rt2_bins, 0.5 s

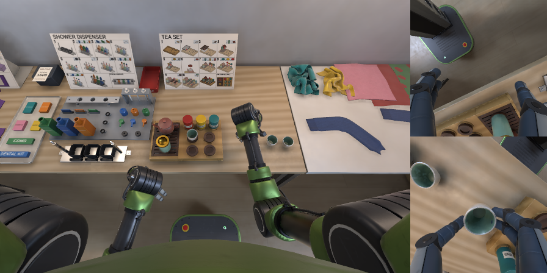R 528 -197 904, 0 0 -100, -61 79 0, 42, tips 0 -29 145, 12 31 146, -12 29 147. L 282 229 917, 0 0 -100, 58 82 0, 126, tips 0 75 145, 12 -74 146, -12 -74 146. Base. Head 0 62. Camera 96 0 1694, 47 0 -88, 0 -100 0

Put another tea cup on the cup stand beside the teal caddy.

0 136 223 131 128 128 128 200 128 128 128 128 128 128 128 128 128 128 128 128 128 128 128 0 128 128 128 128 128 128 128 128 128 128 128 128 128 128
